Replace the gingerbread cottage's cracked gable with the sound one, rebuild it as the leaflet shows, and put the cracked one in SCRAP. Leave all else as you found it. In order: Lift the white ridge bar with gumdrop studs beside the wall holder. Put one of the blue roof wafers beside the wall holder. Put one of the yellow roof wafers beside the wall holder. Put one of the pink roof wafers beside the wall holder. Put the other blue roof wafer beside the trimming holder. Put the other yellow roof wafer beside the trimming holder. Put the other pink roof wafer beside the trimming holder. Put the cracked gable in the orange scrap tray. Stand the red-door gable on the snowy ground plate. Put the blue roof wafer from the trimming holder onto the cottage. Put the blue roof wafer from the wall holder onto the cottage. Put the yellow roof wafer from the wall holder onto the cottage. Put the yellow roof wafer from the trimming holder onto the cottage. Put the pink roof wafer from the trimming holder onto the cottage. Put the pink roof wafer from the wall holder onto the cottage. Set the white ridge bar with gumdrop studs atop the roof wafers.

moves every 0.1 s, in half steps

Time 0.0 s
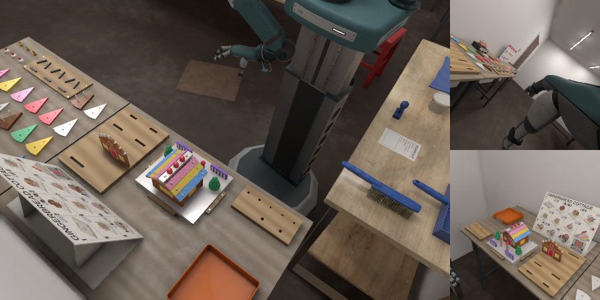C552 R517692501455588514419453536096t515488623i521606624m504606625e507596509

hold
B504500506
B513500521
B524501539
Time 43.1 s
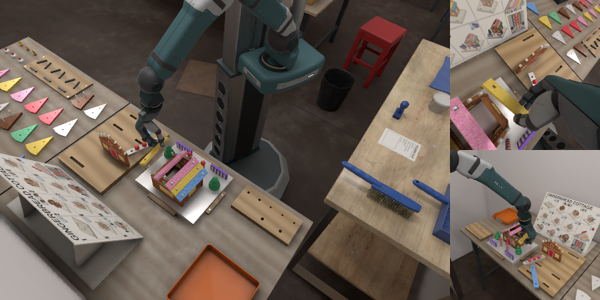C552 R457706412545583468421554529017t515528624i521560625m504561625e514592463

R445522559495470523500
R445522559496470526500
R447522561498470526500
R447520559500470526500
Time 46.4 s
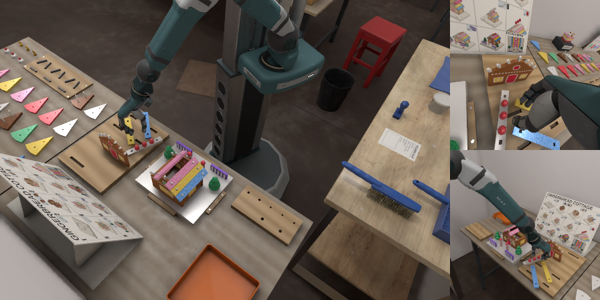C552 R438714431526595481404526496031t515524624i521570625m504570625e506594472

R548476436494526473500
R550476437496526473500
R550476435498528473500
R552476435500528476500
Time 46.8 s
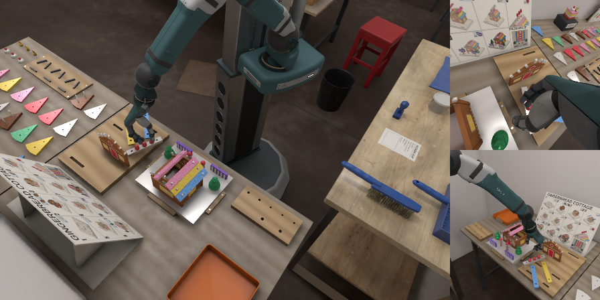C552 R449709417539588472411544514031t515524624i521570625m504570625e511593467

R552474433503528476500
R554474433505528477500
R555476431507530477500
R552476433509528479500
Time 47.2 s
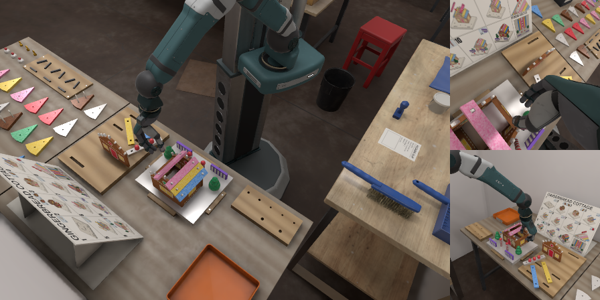C552 R460703403546582466425557534031t515524624i521570625m504570625e515593460

R547476438511526483500
R537482453510520487500
R527488468507514491500
R514494484
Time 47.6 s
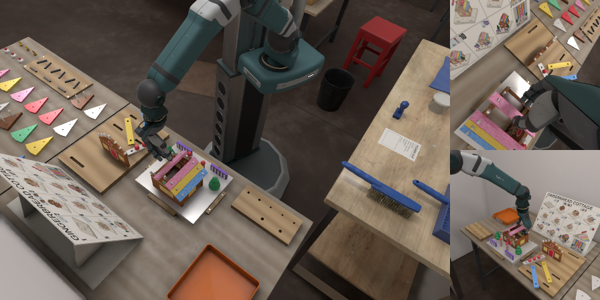C552 R467700393549580465436560547031t515524624i521570625m504570625e517595455

hold
R500500500500500500500
hold
R500502498
R507512495
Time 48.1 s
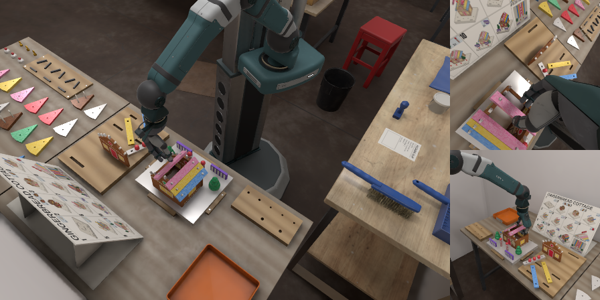C552 R468700393549580464436560547031t515524624i521570625m504570625e517595454

R513522492
R514524490
R509518493
R505510497
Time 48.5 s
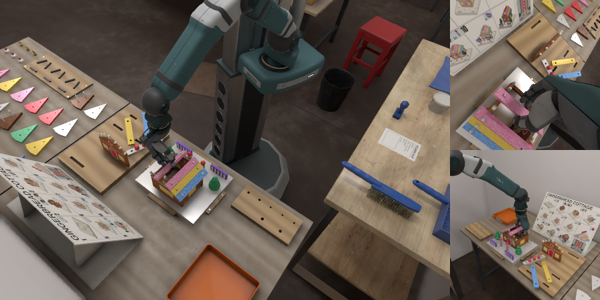C552 R470704391549580465436560547031t515524624i521570625m504570625e517597452

hold
hold
Rt500505500i500496500m500495500
hold
Ri500496500m500495500
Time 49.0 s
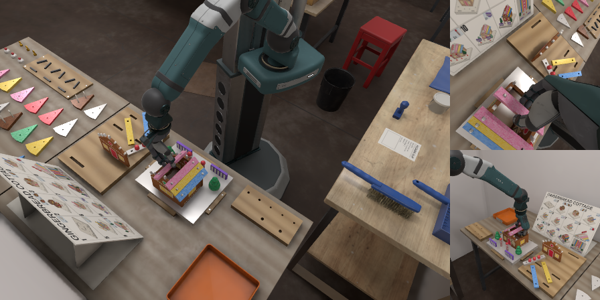C552 R470704391549580465436560547025t515527624i521567625m504567625e517597452

Rt500504500i500496500m500495500
Rt500499500i500496500m500495500
Ri500496500m500498500
Ri500495500m500500499
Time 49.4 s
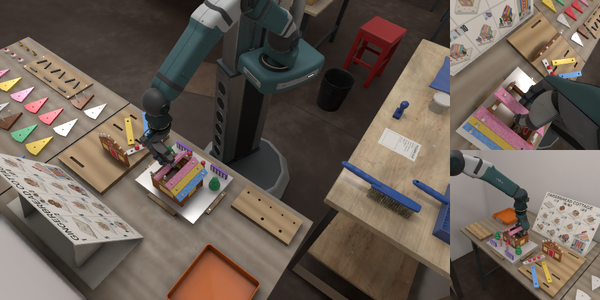C552 R470704391549580465436560547021t515527624i521563625m504563626e517597452

Ri500495500
Rt500505499i500498499m500497499
Rt501512497i499495497m500495499
Rt501518495i499491496m500494498
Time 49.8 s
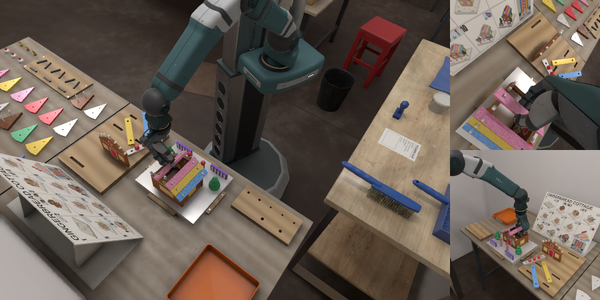C552 R470704391549580465436560547019t515528624i521561625m504562625e517597452

Rm500494498
Ri500490497
hold
hold
R498494502
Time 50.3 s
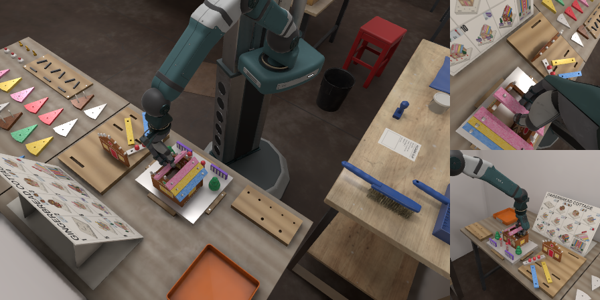C552 R470704391549580465436560547018t515529624i521561625m504561625e517597452

R495490503
R493486505
R491484507
R486476510
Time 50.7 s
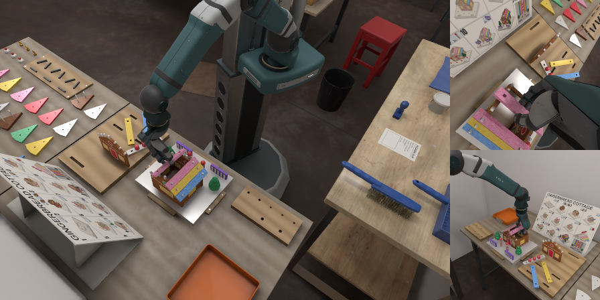C552 R469702392549580464436560547018t515529624i521561625m504562625e517596453

R486474512
R491482507
hold
R500500500
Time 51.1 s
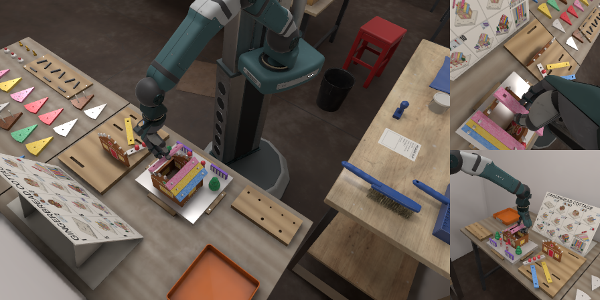C552 R467698394549580464436560547018t515529624i521561625m504562625e517595455

hold
R497500504
R486502512495494503500
R472502522493484509500
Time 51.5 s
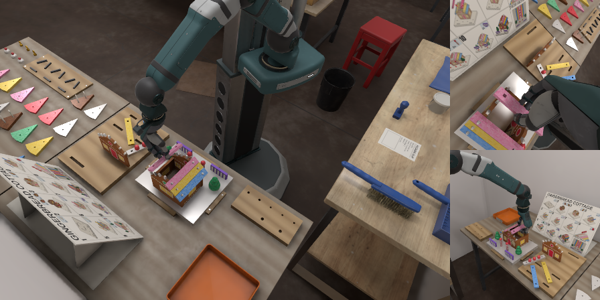C552 R465699395548580465434560546018t515529624i521561625m504562625e517594456

R459504534490476513500
R451504541489472517500
R449506545491470519500
R447506545493470519500
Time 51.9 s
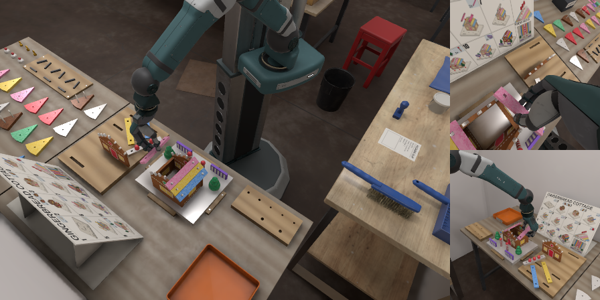C552 R456700403546583468421554527018t515529624i521561625m504562625e515593461

R447508547495470521500
R447508547497472524500
R447508547499472522500
R447508547500472524500t502516496m500493497
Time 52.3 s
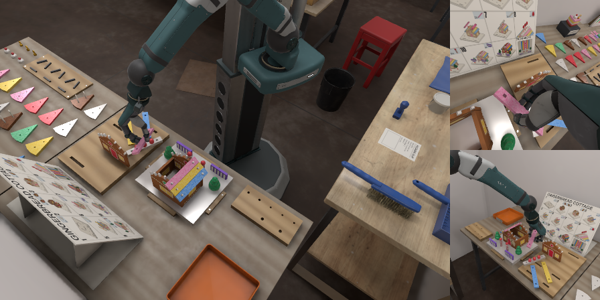C552 R444701413538589475409541507018t515529624i521561625m504562625e512592466

R447510547502472525500
R447510547504472525500
R447512547504474525500
R444514548506474525500
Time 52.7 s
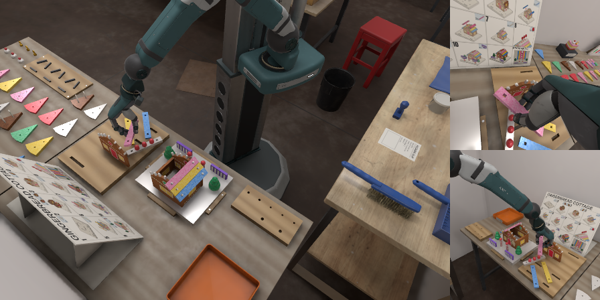C552 R432704423526595484404524489017t516529624i521561625m504561625e508593470

R442518552508474525500
R440522554510476526500
R437534557511482524500
R433544559509488522500
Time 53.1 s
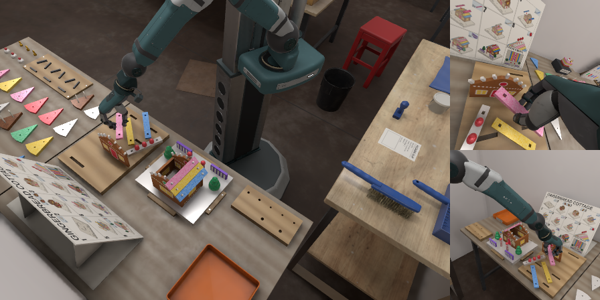C552 R421708433512599494404510474017t516529624i521561625m504561625e502597473

R435554557508494515500
R442558554506498511500
R458558540505500507500
R476554523
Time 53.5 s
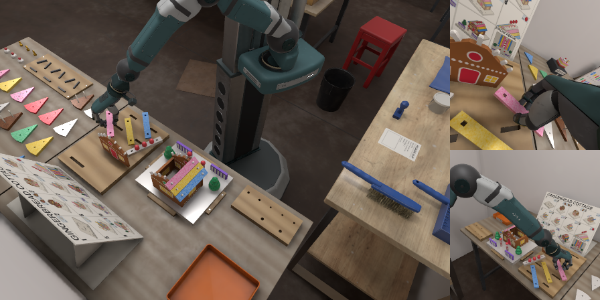C552 R407721445502600500404502471017t516529624i521561625m504561625e493607476

R491542509
R497528504500500502500t500512497i499493498m501495498
Rt500504499i500498499m500498499
Rt500499500i500501500m500501500
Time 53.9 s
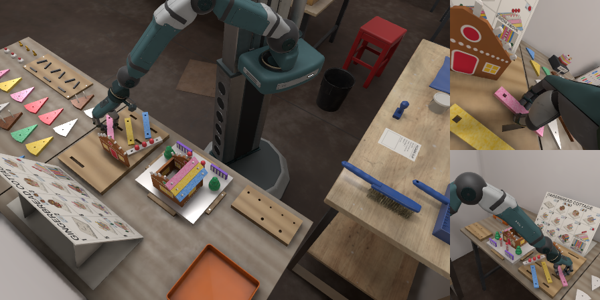C552 R406728446501600501404501471018t516528624i521561625m504561625e491612476

R500500500t500497500i500503500m500503500
Rt500495500i500505500m500505500
Rt500495500i500507500m500508500
Rt500498500m500506500
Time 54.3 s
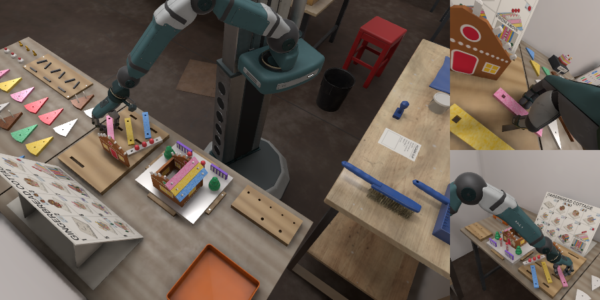C552 R406728446501600500404501471028t515523624i521567625m504567625e491612476

hold
Rt500501500
hold
hold
R504478499t500490500i500510500m500510500
